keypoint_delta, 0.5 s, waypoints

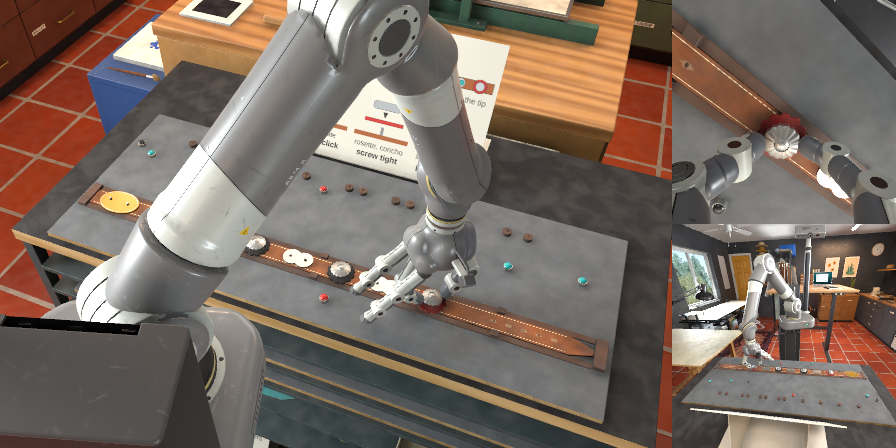R 170 913 706, 0 100 0, -96 0 -27, 30, tips 0 -29 176, 30 124 157, 0 23 178, -30 124 157. Base. Camera 958, 0 73 69, 100 -1 0

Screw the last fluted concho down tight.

R499500501481501480521501520t500507498i500485512m500491497r500485512 B500500500
